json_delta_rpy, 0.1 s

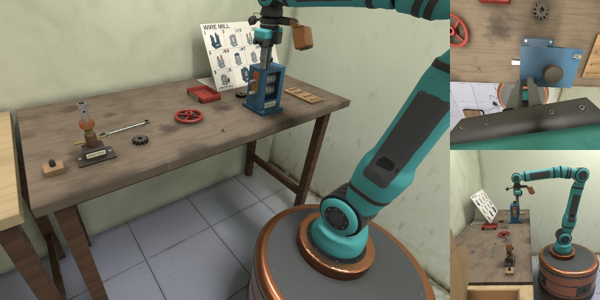R 452 206 992, 0 0 -100, 65 -76 0, 12. Base. Camera -460 533 1257, 81 -18 -55, -18 -98 4

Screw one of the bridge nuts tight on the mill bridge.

{"arm": {"rotation": {"roll": 0.1, "pitch": 0.0, "yaw": 0.2}, "grip": 0.24}}
